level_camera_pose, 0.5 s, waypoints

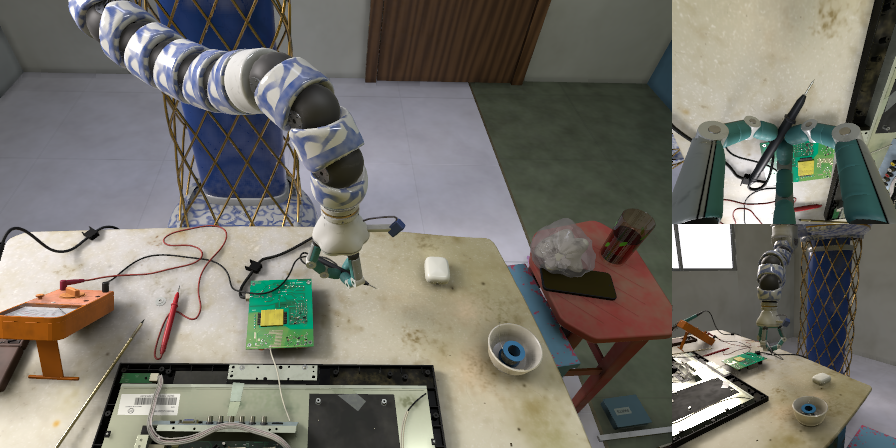R 26 667 498, 5 99 -9, -50 -5 -86, 8, tips 0 -16 133, 8 5 131, -8 6 131. Camera 749, 2 73 68, 100 -2 0
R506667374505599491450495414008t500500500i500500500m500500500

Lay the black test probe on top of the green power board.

R494667367503600491419498441000t500507495i499495498m500495498
